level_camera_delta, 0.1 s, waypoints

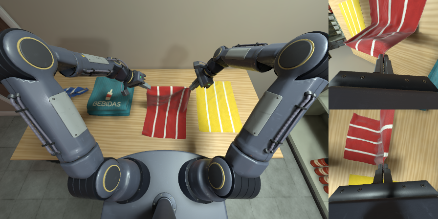R 153 580 468, -44 90 -1, -19 -9 98, 2. L -90 578 470, 60 78 18, -80 57 20, 2. Base. Head 0 60. Camera 1590, 0 87 49, 100 0 0

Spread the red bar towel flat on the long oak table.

R503545545500502498498 L502545546500498499498 B500500500 E504500
